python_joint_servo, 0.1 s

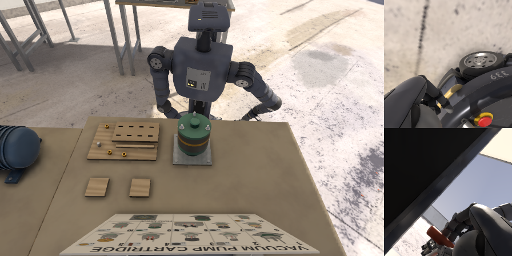R joints 1 1 -83 58 111 -68 -134, -76 161 352, -63 55 -55, -50 25 83, 13, tips 16 34 124, 21 62 125, 4 61 124, -12 57 120, -27 59 110. L joints -23 47 -110 58 -113 -59 -49, -147 280 282, 38 -89 -24, 9 -22 97, 34, tips 10 -1 124, 16 -57 125, 6 -43 74, -10 -40 66, -22 -39 60. Torso joints 387. Base. Camera 1024 144 1490, -65 -11 -75, -23 97 6
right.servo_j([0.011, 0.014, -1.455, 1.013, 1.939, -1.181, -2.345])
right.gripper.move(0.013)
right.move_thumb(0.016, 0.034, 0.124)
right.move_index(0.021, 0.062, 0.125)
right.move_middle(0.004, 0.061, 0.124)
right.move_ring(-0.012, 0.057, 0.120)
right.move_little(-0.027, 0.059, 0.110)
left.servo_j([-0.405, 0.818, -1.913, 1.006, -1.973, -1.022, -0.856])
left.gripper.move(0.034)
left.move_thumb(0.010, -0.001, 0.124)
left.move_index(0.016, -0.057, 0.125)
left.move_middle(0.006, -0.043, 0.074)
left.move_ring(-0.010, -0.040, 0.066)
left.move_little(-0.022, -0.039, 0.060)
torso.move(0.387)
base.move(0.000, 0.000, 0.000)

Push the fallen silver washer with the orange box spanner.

right.servo_j([0.006, 0.003, -1.456, 1.002, 1.935, -1.177, -2.348])
right.gripper.move(0.000)
right.move_thumb(0.016, 0.047, 0.120)
right.move_index(0.021, 0.053, 0.123)
right.move_middle(0.004, 0.058, 0.123)
right.move_ring(-0.012, 0.056, 0.119)
left.servo_j([-0.395, 0.810, -1.912, 1.022, -1.970, -0.974, -0.902])
left.gripper.move(0.035)
left.move_index(0.016, -0.058, 0.125)
left.move_little(-0.021, -0.039, 0.060)
